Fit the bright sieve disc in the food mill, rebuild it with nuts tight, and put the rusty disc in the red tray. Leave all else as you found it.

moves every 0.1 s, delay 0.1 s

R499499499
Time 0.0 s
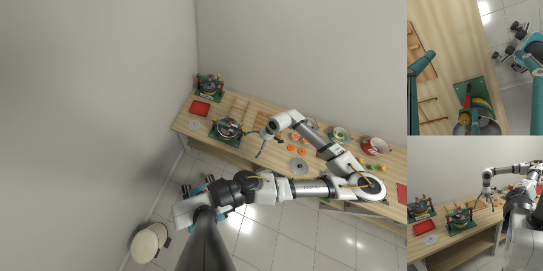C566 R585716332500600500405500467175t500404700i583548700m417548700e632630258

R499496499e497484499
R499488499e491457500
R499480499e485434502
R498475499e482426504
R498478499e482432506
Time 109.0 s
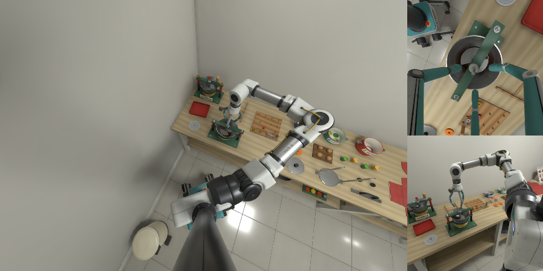C566 R540713372500600499540501592064t500462699i534519700m467519699e610624319

R498510498
R498522498
R498534498
R498536498
R499530498
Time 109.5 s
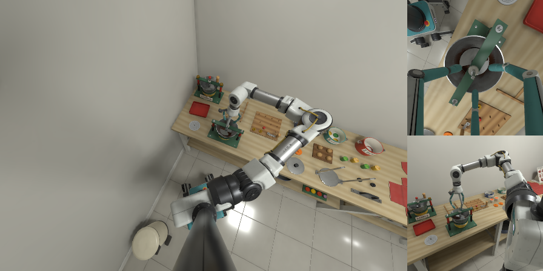C566 R540719372500600499540501592064t500462699i534519700m467519699e609625321

R499521498
R499511498
hold
R499500499
hold
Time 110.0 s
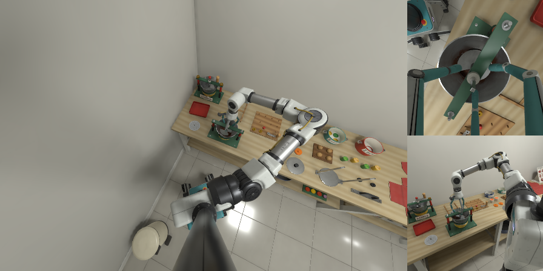C566 R540729372500600499540501592064t500462699i534519700m467519699e608627322

hold
Rt500518500i489494500m510494500
hold
hold
Rt500504500i495497500m506496500
Rt500506499i495495499m507494499
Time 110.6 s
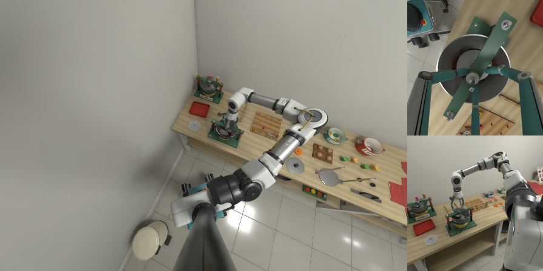C566 R540729372500600499540501592041t500477700i524515700m475515700e608627322

Rt500508499i494493499m508493499
Rt500511499i495492498m506492498
Rt500513498i496491498m504491498
Rt500514497i497490497m502490497
hold
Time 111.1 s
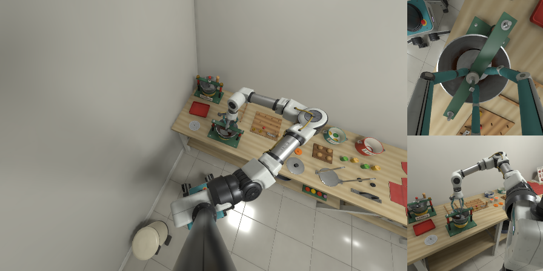C566 R540729372500600499540501592037t500478701i522514700m479514700e608627322

hold
hold
R499492498
R499485498501500499500
R499478498
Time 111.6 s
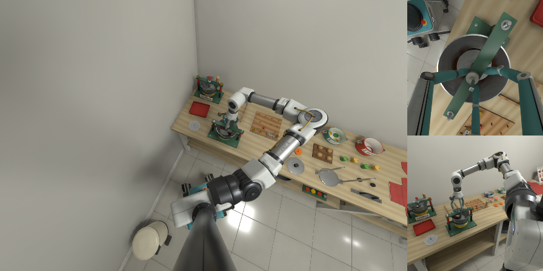C566 R540728372500600499540501592037t500478701i522514699m479514699e608627322

R499476498
R499475498500500500500
R499476499e506502494
R499475499e505502495
R499475499e504500495
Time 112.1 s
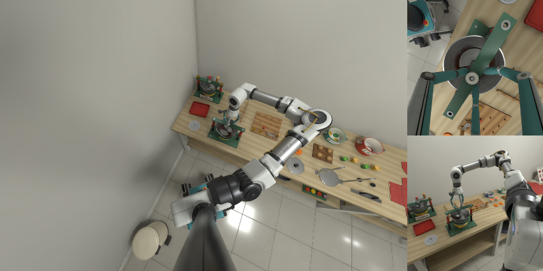C566 R540718372500600500540500592037t500478701i522514699m478514699e609625320

R500472500
R501470501
R504473507
R507481513
R513492524
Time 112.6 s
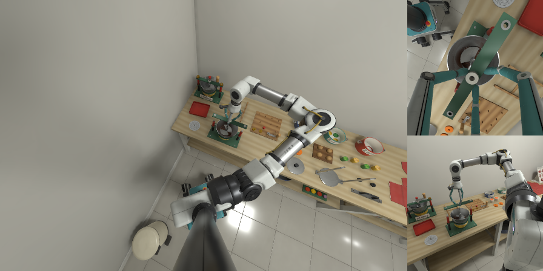C566 R541708374500600500540500592037t500478701i522514699m478514699e609623318

R517503532
R521514538
R522522541
R522528540
R522532538
